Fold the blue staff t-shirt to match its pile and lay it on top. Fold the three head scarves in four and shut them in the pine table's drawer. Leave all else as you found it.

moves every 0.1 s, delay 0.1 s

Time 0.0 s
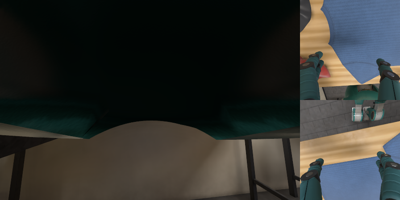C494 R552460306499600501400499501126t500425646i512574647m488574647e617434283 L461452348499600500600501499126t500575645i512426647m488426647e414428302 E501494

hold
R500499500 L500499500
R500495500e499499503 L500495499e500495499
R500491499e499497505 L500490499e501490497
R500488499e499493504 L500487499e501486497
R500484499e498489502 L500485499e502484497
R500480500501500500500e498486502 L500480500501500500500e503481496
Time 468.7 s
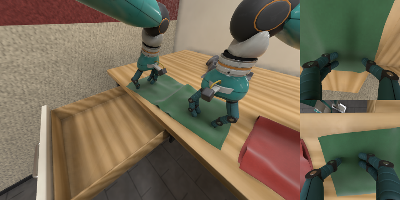C541 R544559303500600500435500576040t500471645i512528647m488528647e612503271 L495558351483595527423505436056t500537646i512464647m488464646e462478279 E492540

R504502495 L496500504i500501499
R503502496 L498500503
hold
R502502499 Li500499500
hold
hold
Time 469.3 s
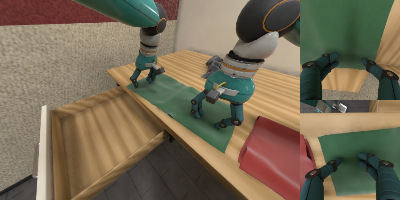C541 R545559301500600500435500576039t500471645i512528647m488528647e613503270 L494557353483595527423505436056t500537646i512464646m488464646e463479279 E492540

R501498499t500496500i500502500m500503500 L500496500499501500500
R501493499t500492500i500508500m500509500 L501492500499503500500
R500485502 L501485500498505499500
R500480503t500495500m500506500 L501481499497507499500
R500483503 L502483497496511500500
R501489504499500501500 L503489495495515501500
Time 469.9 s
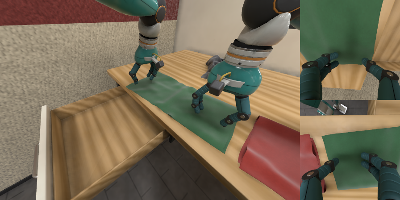C541 R545553302500600500435500576054t500464645i512535647m488535647e614500272 L495551352486596525419504442056t500537646i512464646m488464646e459475280 E492540

R503491508 L504491494496516501500
R504492510499500501500 L504492493496516501500
R504494512 L505493491496517502500
R504494514499500501500 L505494490496517501500
R504494516 L506495489496516501500
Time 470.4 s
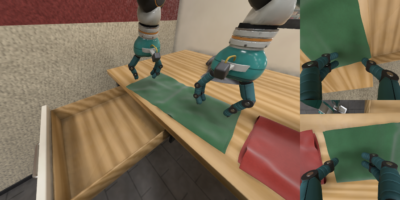C541 R547548306499600499435500576055t500463645i512536647m488536647e614497273 L497546349490597521405497469056t500537646i512464646m488464646e455471282 E492540

R505495517499500501500 L507496488496516501500e495492501
R504497518 L508496487496517501500
R504497519499500501500 L508496487496516501500
R503497519 L507497486496516501500
R503497518 L508497486496516502500
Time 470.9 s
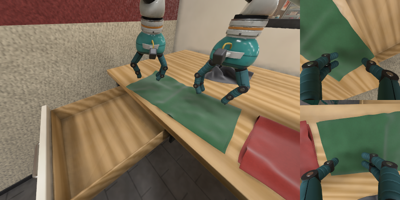C541 R549545316497600496435501576055t500463645i512536647m488536647e613494276 L501544342494598517400494500056t500537646i512464646m488464646e452468282 E492540

R501498518500500501500 L509498486496517502500
R500499518499500501500 L510499486496517501500
R498500519499499501500 L509500486495516500500
R496500519499498501500 L510501485495516500500
R493502520499498501500 L511502484496515500500
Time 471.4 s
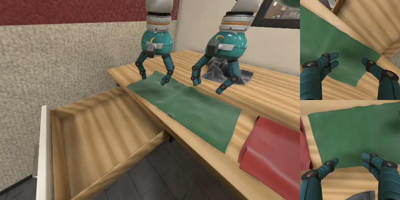C541 R550544326495600495435501576055t500463645i512536647m488536647e608493279 L506543334496599510406493532056t500537646i512464646m488464646e451467282 E492540

R492502521500498501500 L512503484497514500500
R491503521500498501500 L512504484497513499500e503500500
R491504522499499501500 L512505485497513499500
R491505521499498501500 L511507486497514499500
R491507518500498501500 L511509487496514499500
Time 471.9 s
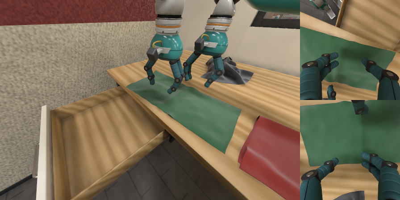C541 R545546337493599492432501573056t500463645i512536647m488536647e598493286 L512544325499600505418496557056t500537646i512464646m488464646e452468282 E492540

R493511513501498501500 L509512490497512500500
R495515508 L506516494498508500500
R496519504501500499500 L503519497
R496521501 L502520499500501500500
R497517499501500499500 L501516500
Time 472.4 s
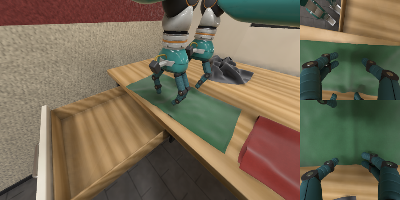C541 R541553344493599492430501571056t500463645i512536647m488536647e591495288 L516552320500600500430500571056t500537646i512464646m488464646e456473281 E492540

R498511499 L501510500
R499505500 L500505500
hold
L500500500
hold
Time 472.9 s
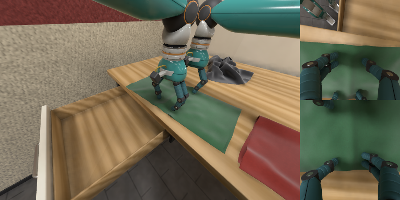C541 R541558343494600493430501571056t500463645i512536647m488536647e589497288 L517557320500600500430500571056t500537646i512464646m488464646e457477280 E492540

hold
R500502500 L500502500
R500503500 L500503500
R500504499 L500504500
R500504499 L500504500
R500504499 L500504500
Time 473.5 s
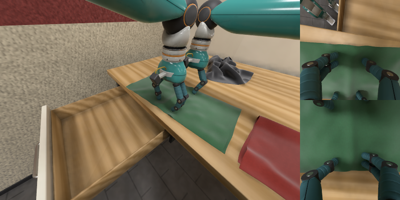C541 R540559343494600493430500571056t500463645i512536647m488536646e589497288 L517558320500600500430500571056t500537646i512464646m488464646e457478280 E492540

R500504499500500499500 L500504500
hold
R500504500 L500504500t500499500i500500501
hold
Rm500500501
hold
R501504499 Lm500499501
Rm500501502 Li500499501
Rt500505500i500495500m500496501 Lt500495500i500505500m500504500
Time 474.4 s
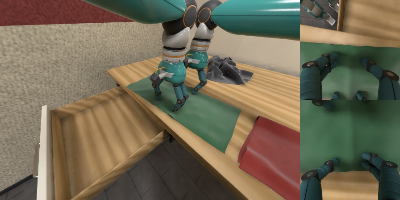C541 R540559344494600495430499571056t500463645i512536647m488536646e590498288 L517558320500600500430500571056t500538645i512464646m488465647e458478280 E492540

Lm500505500
Rt500505500i500495500 L500503500t500495500
R501503499t500505500i500495500m500495500 Lt500495500i500505500m500505500
Rt500505500i500495500 L499502501t500495500m500505500
Rt500505500i500495500 Lt500495500i500504500m500505500
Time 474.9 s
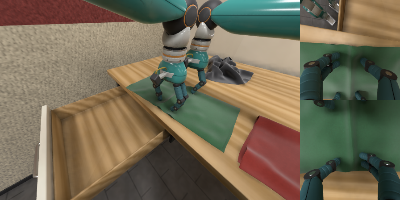C541 R540559344494600495430499571046t500469645i512530647m488534646e590498287 L517558320500600500430500571048t500533645i512468646m488469646e458478280 E492540

Rt500505500i500495500m500496501 Lt500495500i500504500m500505500
Rt500505500i500495500m500496501 L500503500t500495500i500504500m500505500
R500504500t500505500i500495500m500496501 Lt500495500i500504500m500505500
Rt500505500i500495500m500495500 Lt500495500i500504500m500505500
R501504499t500505500i500495500 Lt500495500i500504500m500505500
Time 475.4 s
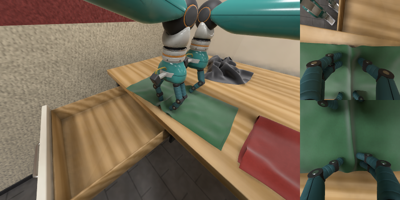C541 R540559344494600495430500571032t500477645i512522647m488531646e589498288 L517558320500600500430500571035t500527645i512474646m488476646e458478280 E492540

Rt500505500i500495500m500495500 Lt500495500i500504500m500505500
Rt500505500i500495500 L500504500t500495500i500504500m500505500
R501505499t500505500i500495500m500496501 Lt500495500i500504501m500505500
Rt500505500i500495500m500496501 Lt500495500i500504501m500505500
Rt500505500i500495500m500496501 Lt500495500i500504500m500505500
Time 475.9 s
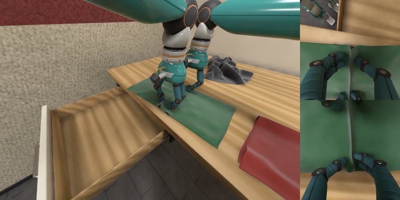C541 R540559344494600495430500571021t500484645i512516647m488527646e589498288 L517558320500600501430500571024t500521645i512479646m488481646e458478280 E492540

Rt500505500i500494500m500496500 Lt500495500i500505500m500505500
Rt500505500i500494500m500495500 Lt500495500m500505500
R502504499t500505500i500494500 L500503500t500495500i500504500m500505500
Rt500505500i500494500m500496501 Lt500495500i500504500m500505500
R501505500t500506499i500493499m500496500 Lt500495500i500504500m500505500
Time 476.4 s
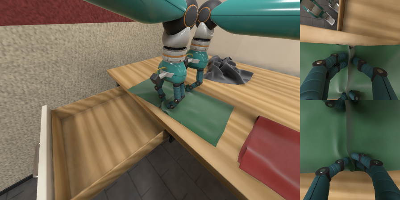C541 R540559344494600494430500571009t500490646i512510648m488522646e589497288 L517558320500600500430500571011t500514645i512484646m488488647e458478280 E492540

R501505500t500506499i500498498m500495500 Lt500495500i500504500m500505500
Rt500506500i500499499m500495500 Lt500495500i500504500m500505500
R502504499 Lt500495500i500504500m500506500
Rt500500499m500496500 L499504500t500495500i500504501m500506500
Rt500499499m500495500 Lt500500499i500505500m500501499
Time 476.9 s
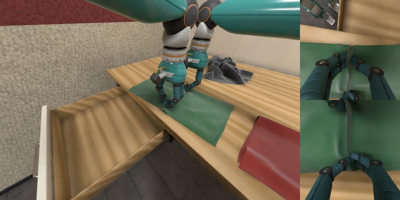C541 R540559343494600494430500571003t500495646i512510647m488519647e589497288 L517558320500600501430500571003t500510646i512489647m488491648e458478281 E492540

Rm500495500 Lt500500499i500506500m500501499
R501505500m500495500 L499504500i500507499
Rm500495500 Lt500495499i500503499m500504499
Rt500506498i500495498m500497499 L499503501t500488495i500507496m500510496
Rt500513494i500489496m500491497 Lt500481491i500512494m500515494
